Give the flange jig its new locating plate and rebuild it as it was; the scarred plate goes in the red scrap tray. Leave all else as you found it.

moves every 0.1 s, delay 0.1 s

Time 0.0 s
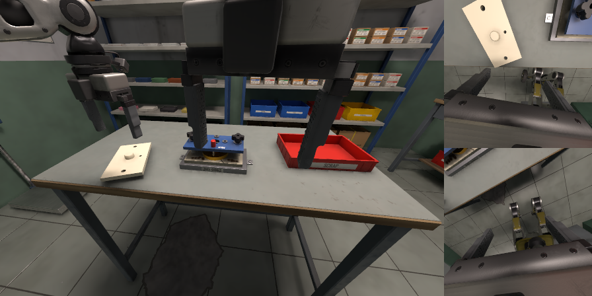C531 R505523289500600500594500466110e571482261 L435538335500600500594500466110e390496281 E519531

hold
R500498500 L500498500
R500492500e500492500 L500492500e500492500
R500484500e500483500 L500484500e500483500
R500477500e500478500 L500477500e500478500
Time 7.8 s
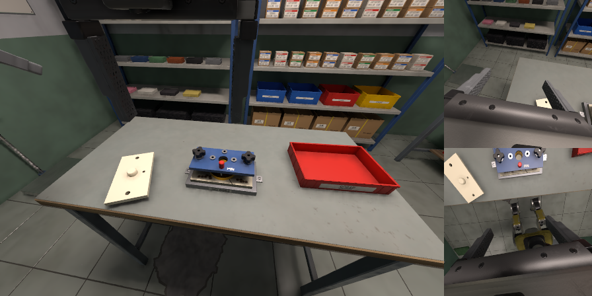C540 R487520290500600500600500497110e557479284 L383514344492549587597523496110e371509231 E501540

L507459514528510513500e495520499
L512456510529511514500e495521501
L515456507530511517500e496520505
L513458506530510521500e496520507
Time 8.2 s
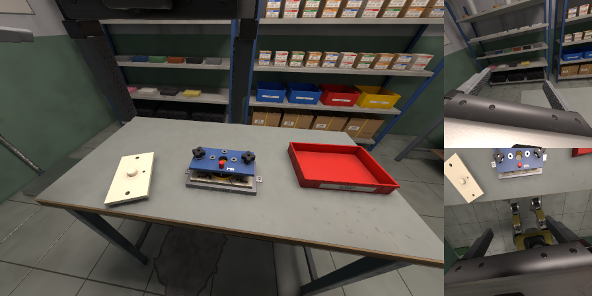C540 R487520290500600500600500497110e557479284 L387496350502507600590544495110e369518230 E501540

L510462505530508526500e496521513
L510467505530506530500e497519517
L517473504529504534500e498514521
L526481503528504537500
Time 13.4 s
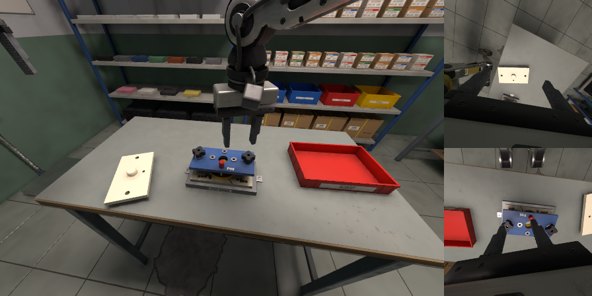C540 R509555322500600500400500491052e563476280 L390522329500600500497500600110e385493262 E501540

R513520519500551500500e511519517
R512517517500549500500e510518514
R511514516500545499500e511518512
R508510512500533499500e507513508
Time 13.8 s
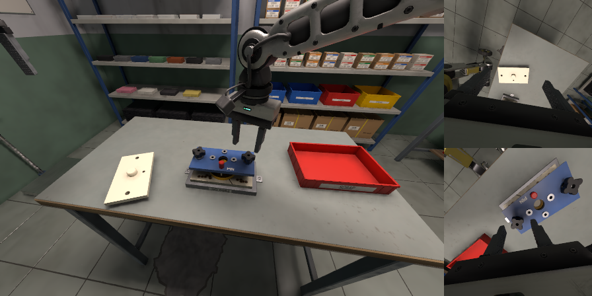C540 R515564329500600500421500561052e568484287 L390522329500600500497500600110e385493262 E501540

R506506507500520500500
R502503503501510500500
hold
hold
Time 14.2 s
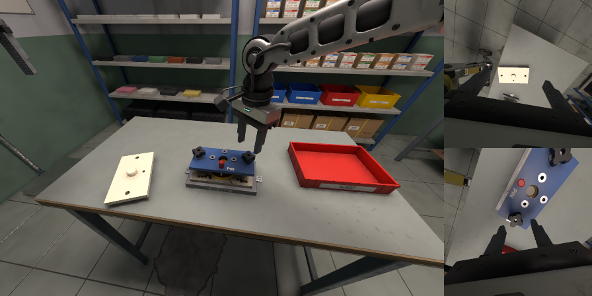C540 R517566332500600500441500580052e570487289 L390522329500600500497500600110e385493263 E501540

hold
hold
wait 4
R501506497
R502513496e506507504
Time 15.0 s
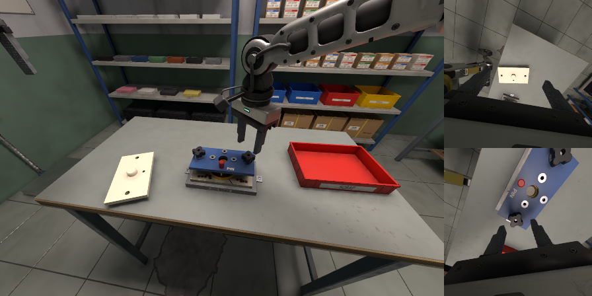C540 R517566332500600500440500580052e569487289 L390522329500600500497500600110e385493263 E501540

R502520497500501500500e507514508
R501524499
R500520500
R500512500
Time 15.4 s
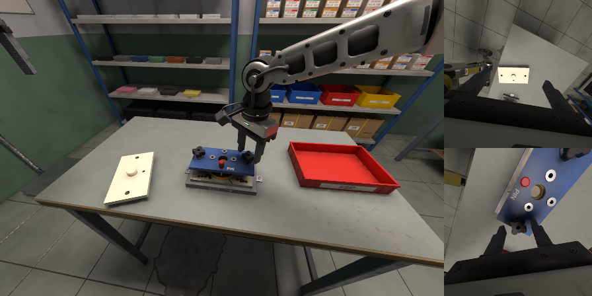C540 R517575331500600500441500581052e571491291 L390522329500600500497500600110e385493262 E501540

R500506500
R500502500500500500460
R500501500500500500460
R500500500500500500460
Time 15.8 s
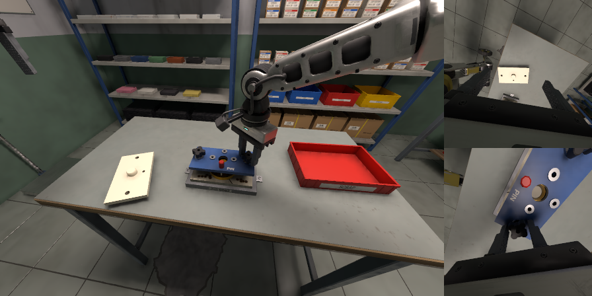C540 R517578331500600500441500581032e571493293 L390522329500600500497500600110e385493263 E501540

hold
R500500500500496500500
R500500500500476500500
R500500500500454500500
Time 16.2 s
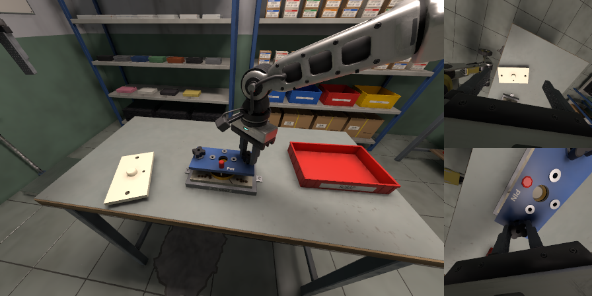C540 R517577331500600500435500576032e571493293 L390522329500600500497500600110e385493263 E501540

R500500500500445500500
R500500500500443500500
R500500500500443500500
R500500500500443500500e505510504
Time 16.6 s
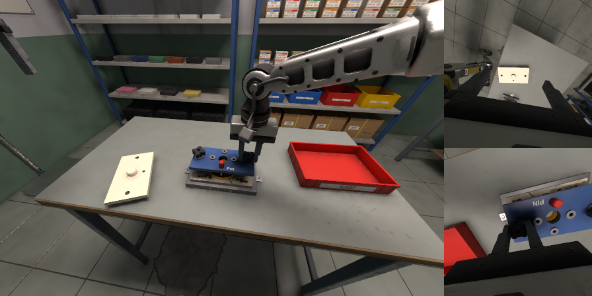C540 R518577331500600500400500504032e575498294 L390522329500600500497500600110e385493263 E501540

R500500500500443500500
R499500500500443500500
R499500500500443500500
R499500500500443500500e502509503
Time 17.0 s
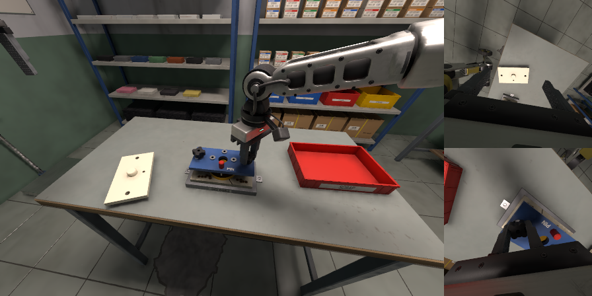C540 R518578331500600500431500427032e578504296 L390522329500600500497500600110e384493262 E501540

R499500500500443500500
R499500500500442500500
R499500500500442500500
R499500500500443500500e501507502
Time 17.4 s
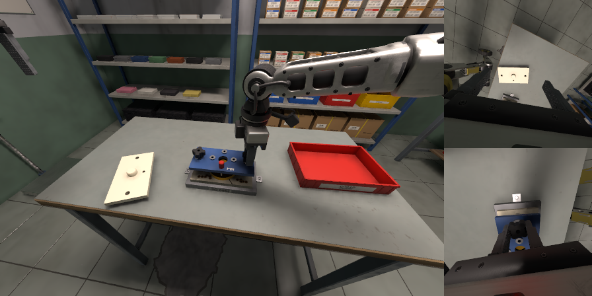C540 R518578331500600500511500401032e580508297 L390522329500600500497500600110e384493262 E501540

R499500500500443500500
R499500499500443500500
R499500499500443500500
R499500499501443500500e501504501
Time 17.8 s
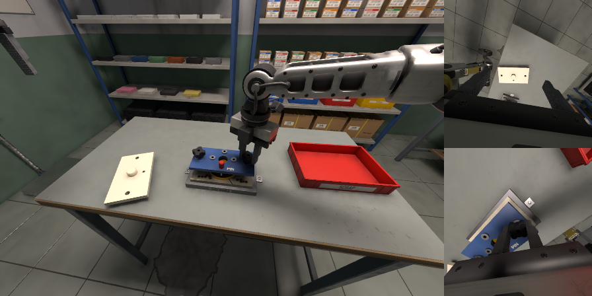C540 R518578331500600500583500444032e581512298 L390522329500600500497500600110e384493262 E501540

R499500499500443500500
R499500499500443500500
R500500499500443500500
R500500499500446500500e502504500
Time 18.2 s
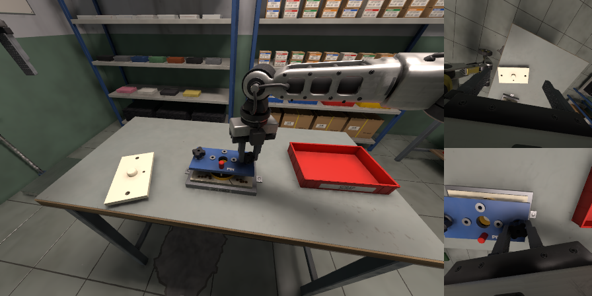C540 R518578331500600500597500526032e581515298 L390522329500600500497500600110e384493262 E501540

R500500499500466500500
hold
hold
hold
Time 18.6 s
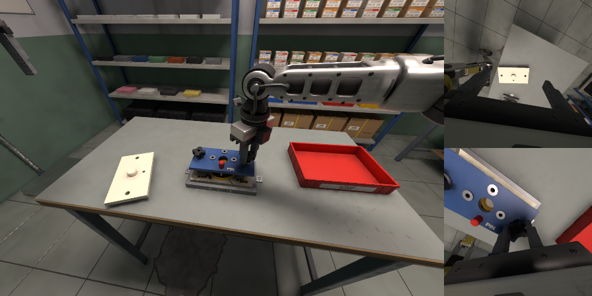C540 R517578331500600500578500562032e581516299 L390522329500600500497500600110e385493262 E501540

R500500499500500500521
hold
hold
hold
R500500501500513500500
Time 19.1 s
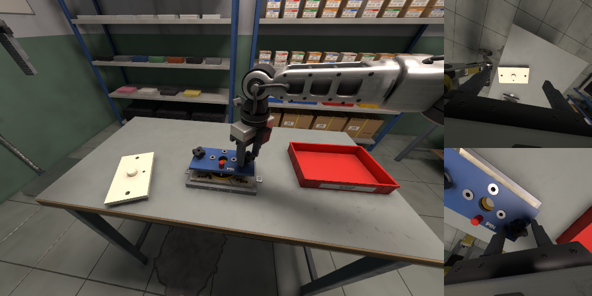C540 R517578331500600500578500562053e581516299 L390522329500600500497500600110e385493262 E501540

R500500500500536500500
R500500500500551500500
R500500500500556500500e499492498
R500500500501557500500
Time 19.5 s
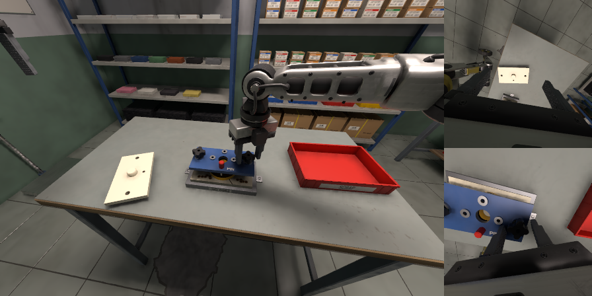C540 R518578331500600500598500521053e581515299 L390522329500600500497500600110e385493262 E501540

R500500500501557500500
R500500500500556500500
R500500500500556500500e498491498
R500500500500557500500
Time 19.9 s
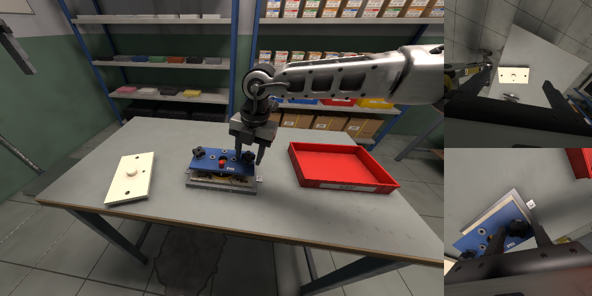C540 R518577331500600500573500432053e580510298 L390522329500600500497500600110e385493262 E501540

R500500500500557501500
R500500500500556500500
R500500500500556500500e496489498
R500500500500557500500
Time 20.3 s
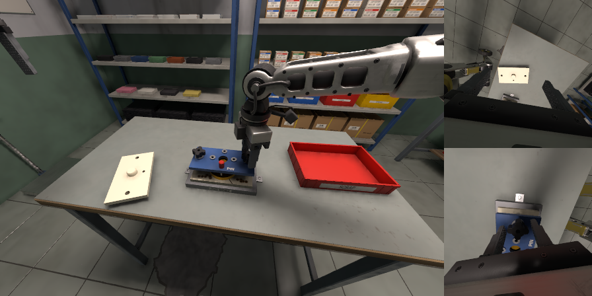C540 R518577331500600500507500400053e579508297 L390522329500600500497500600110e385493262 E501540

R500500500500557500500
R500500500500556500500
R500500500500556500500e495488496
R500500500500557500500
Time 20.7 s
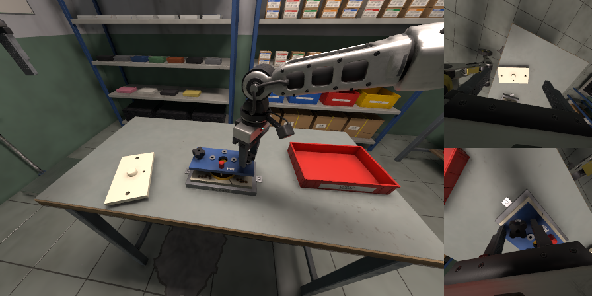C540 R518578331500600500429500429053e578504296 L390522329500600500497500600110e384493262 E501540

R500499500500557500500
R500499500500556500500
R500500500500556500500
R500500500500557500500e491486496
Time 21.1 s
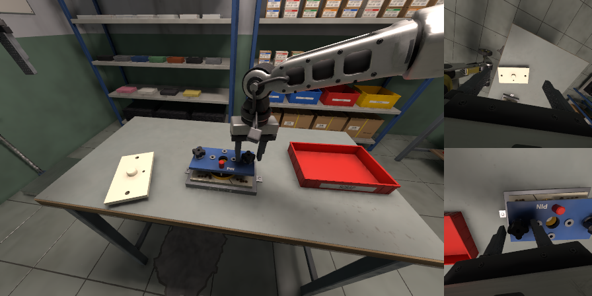C540 R518577331500600500400500507053e575499295 L390522329500600500497500600110e385493262 E501540

R500500500500557500500
R499500500500543500460
R500500500500521500460
R500500500500505500460
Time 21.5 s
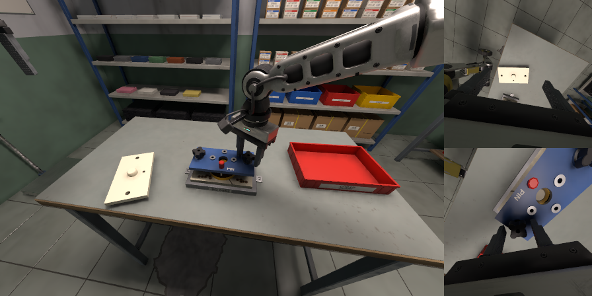C540 R517578331500600500434500575053e572494293 L390522329500600500497500600110e385493263 E501540

R500500500500500500490
R500500500500487500490
R500500500500464500490
R500500500500448500500
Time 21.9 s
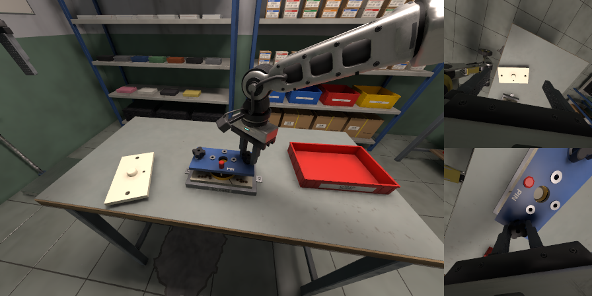C540 R518578331500600500427500568032e573496294 L390522329500600500497500600110e385493262 E501540

R500500500500444500500
R500500500500444500500e506510503
R500500500500444500500
R500500500500443500500
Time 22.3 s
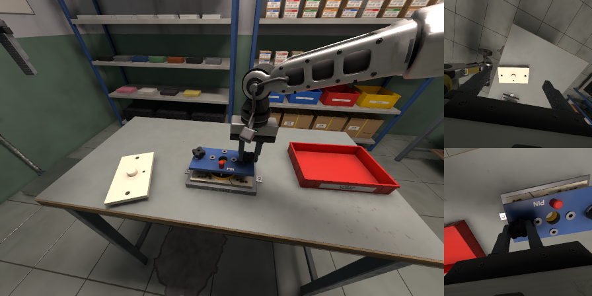C540 R518578331500600500400500502032e576500295 L390522329500600500497500600110e384493262 E501540

R500500500500443500500
R499500500500443500500
R499500500500443500500e503508502
R499500500500443500500
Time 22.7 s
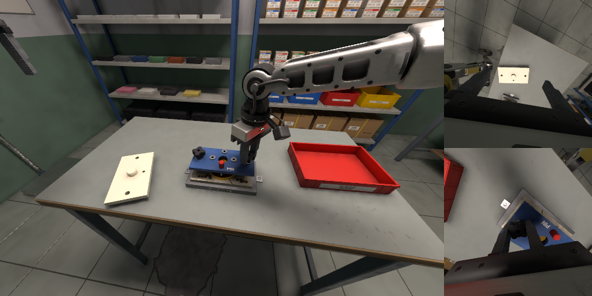C540 R518577331500600500433500425032e578505296 L390522329500600500497500600110e385493262 E501540

R499500500500444500500
R499500500500444500500
R499500500500443500500e503506501
R499500500500443500500
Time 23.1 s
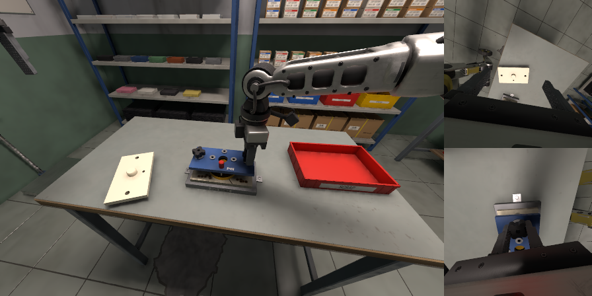C540 R518577331500600500512500401032e580509297 L390522329500600500497500600110e385493262 E501540

R499500500500443500500
R499500500500443500500
R499500499500443500500e502505501
R499500499500443500500
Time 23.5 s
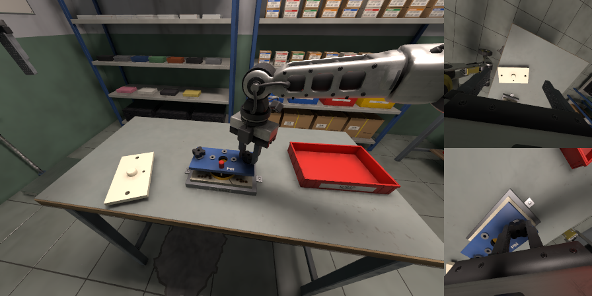C540 R518577331500600500583500445032e581512298 L390522329500600500497500600110e385493262 E501540

R499500499500443500500
R500500499500444500500
R500500499500444500500e501506501
R500500499500456500500
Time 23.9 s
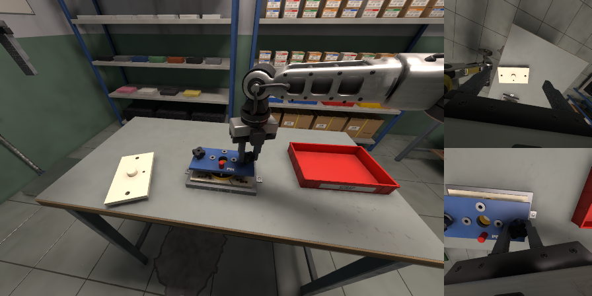C540 R518578331500600500596500526032e581515298 L390522329500600500497500600110e384493262 E501540

R500500499500478500500
hold
hold
R500500499500501500521
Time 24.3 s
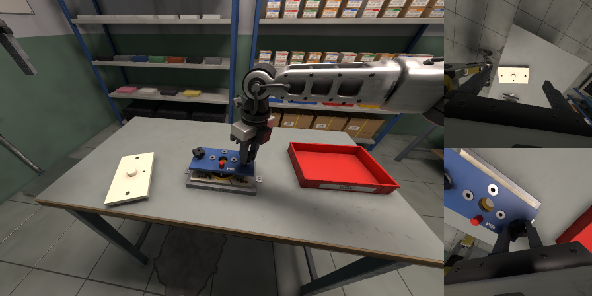C540 R518577331500600500578500562032e582516299 L390522329500600500497500600110e385493262 E501540

hold
R500500500500500500500
hold
R500500500500504500500
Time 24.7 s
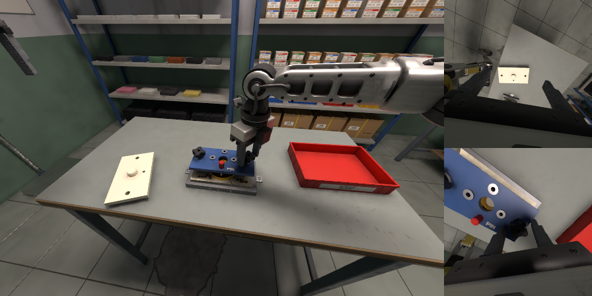C540 R518577331500600500578500562053e582516299 L390522329500600500497500600110e385493262 E501540

R500500500500524500500
R500500500500545500500e498493499
R500500500500555500500
R500500500500557500500
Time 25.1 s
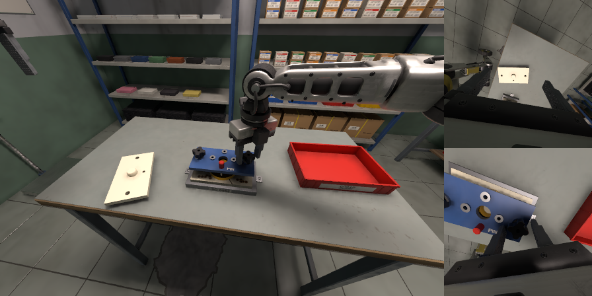C540 R518577331500600500595500532053e581515298 L390522329500600500497500600110e384493262 E501540

R500500500500557500500
R500500500500556500500e498491498
R500500500500556501500
R500500500500557500500
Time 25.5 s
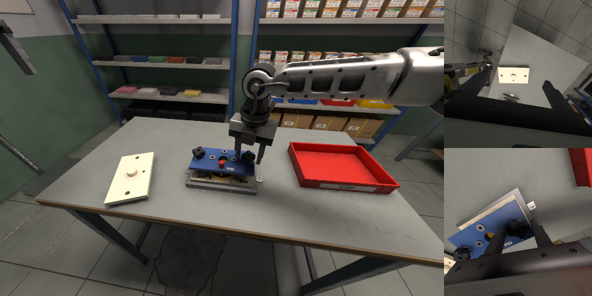C540 R517577331500600500586500449053e581512298 L390522329500600500497500600110e385493262 E501540

R500500500500557500500
R500500501500556500500e497490498
R500500500500556500500
R500500500500557500500
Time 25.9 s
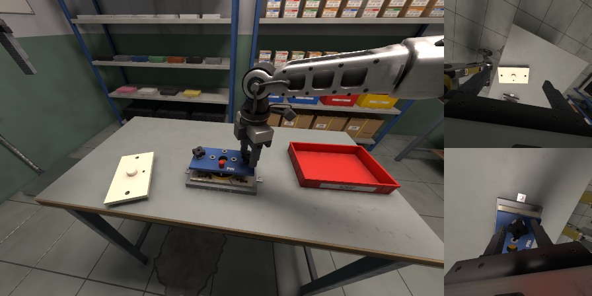C540 R518577331500600500518500402053e580508297 L390522329500600500497500600110e385493262 E501540

R500500500500557500500
R500500500500557500500e496489497
R500500500500556500500
R500500500500556500500
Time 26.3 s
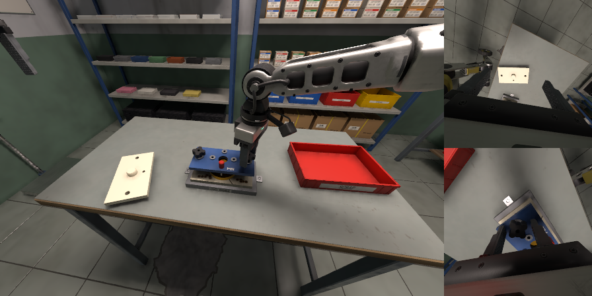C540 R518577331500600500437500422053e578505296 L390522329500600500497500600110e385493262 E501540

R500500500500557500500
R500499500500557500500e493487496
R500500499500556500500
R500500500500556500500
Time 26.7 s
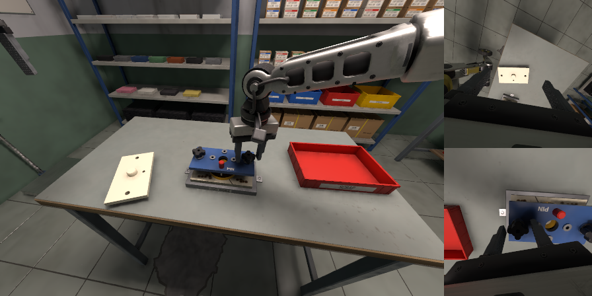C540 R518577331500600500400500497053e576500295 L390522329500600500497500600110e385493262 E501540

R500500500500557500500
R500500500500553500460
R500500500500532500460
R500500500500511500465
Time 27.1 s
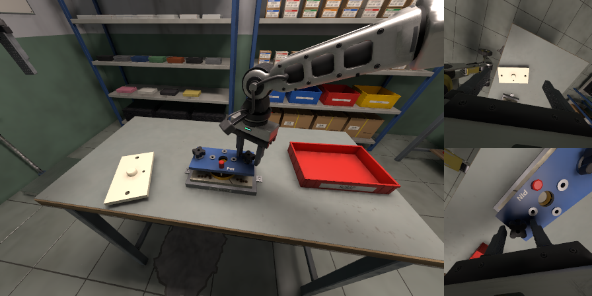C540 R518577331500600500430500572035e573495293 L390522329500600500497500600110e385493262 E501540

hold
R500500500500496500500
R500500500500476500500
R500500500500455500500e505508503
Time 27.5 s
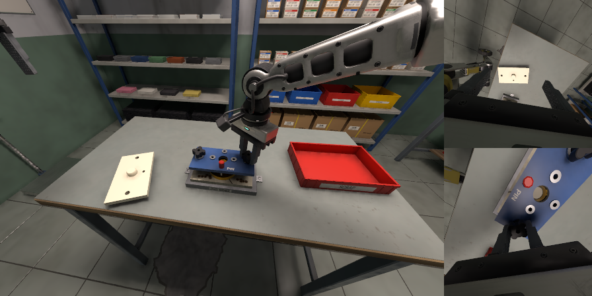C540 R518577331500600500436500577032e572494293 L390522329500600500497500600110e385493263 E501540

R500500500500445500500
R500500500500444500500
R500500500500444500500
R500500500500443500500
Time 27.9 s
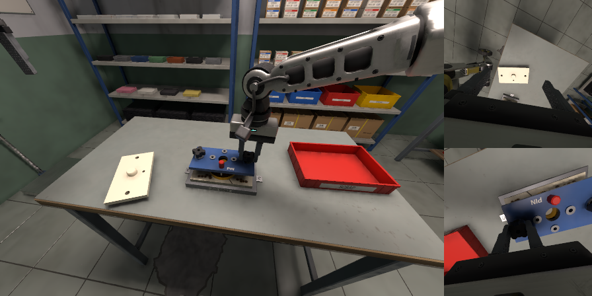C540 R518577331500600500401500513032e575499295 L390522329500600500497500600110e385493262 E501540

R500500500500443500500e504509503
R500500500500443500500
R499500500500443500500
R499500500500443500500
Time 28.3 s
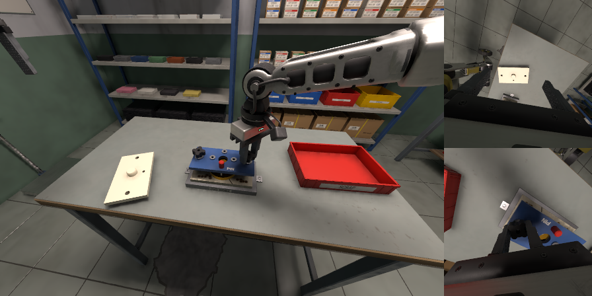C540 R518577331500600500426500433032e578504296 L390522329500600500497500600110e385493262 E501540

R499500500500444500500
R499500500500444500500e503506501
R499500500500443500500
R499500500500443500500
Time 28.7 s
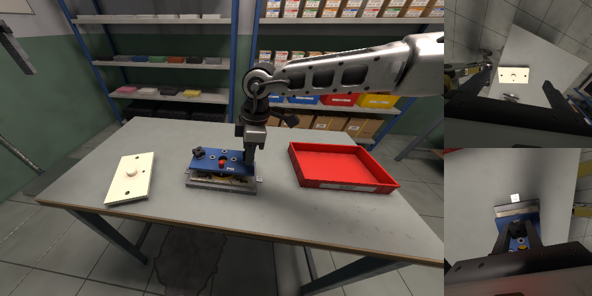C540 R518577331500600500501500400032e579508297 L390522329500600500497500600110e385493262 E501540

R499500500500443500500
R499500500500443500500e502506501
R499500499500443500500
R499500499500443500500
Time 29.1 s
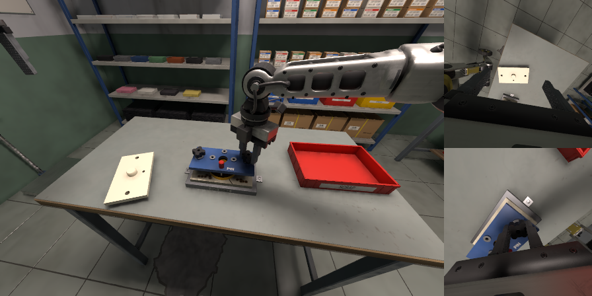C540 R518577331500600500577500436032e580512298 L390522329500600500497500600110e385493262 E501540

R499500499500443500500
R499500499500444500500e503504500
R500500499500444500500
R500500499500447500500
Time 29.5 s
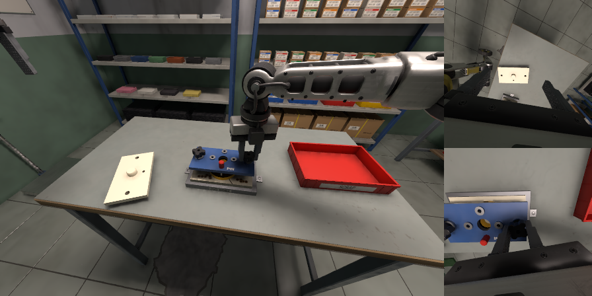C540 R518577331500600500599500516032e581515298 L390522329500600500497500600110e385493262 E501540

R500500499500467500500
R500500499500488500500
hold
hold
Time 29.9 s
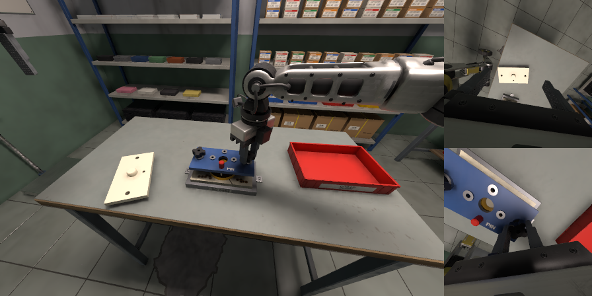C540 R518577331500600500578500562032e582516299 L390522329500600500497500600110e385493262 E501540

R500500499500500500521
hold
hold
hold
